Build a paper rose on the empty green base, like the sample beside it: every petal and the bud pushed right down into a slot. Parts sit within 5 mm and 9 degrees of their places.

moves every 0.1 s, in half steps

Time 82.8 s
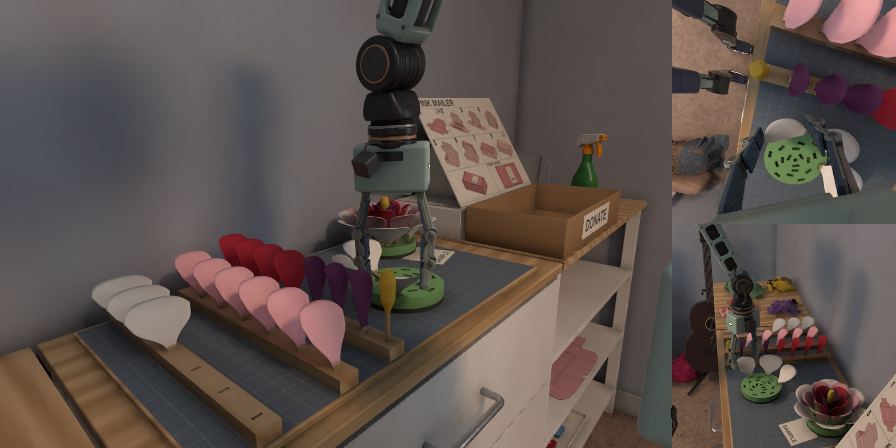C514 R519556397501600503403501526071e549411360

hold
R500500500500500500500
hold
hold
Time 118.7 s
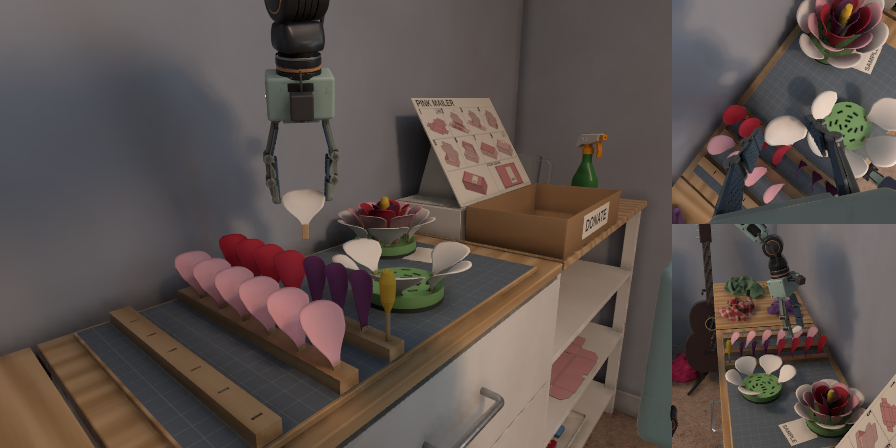C514 R489529426496595531599501511073e523413340

R613500542501532498500
R613500542501530498500
R614506540501528498500
R613514539501526498500
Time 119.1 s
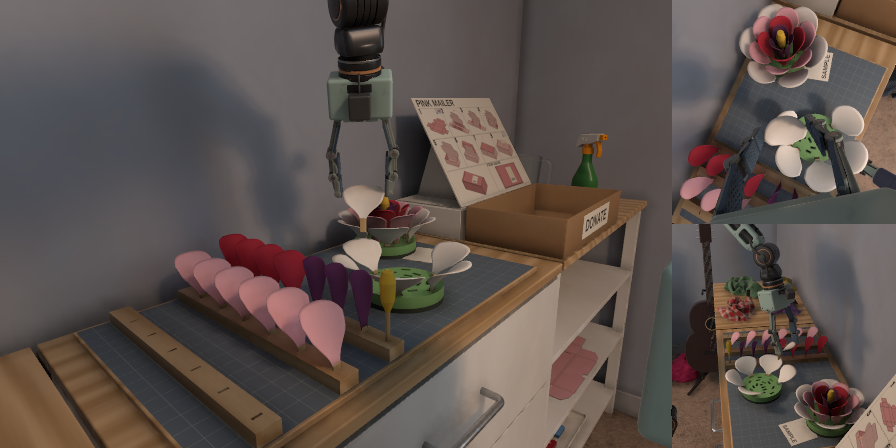C514 R514530435503595532599500488073e528411344

R605532537501524498500
R593550533500520500500
R560562522500512500500
R528564511500506500500
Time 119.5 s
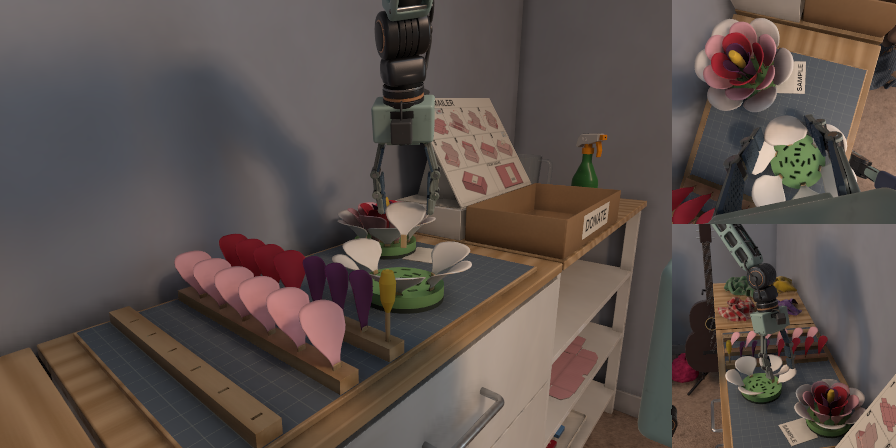C514 R531541441507595531597501476072e531415354

R509548501501502498500
R502526501
R498510499
hold
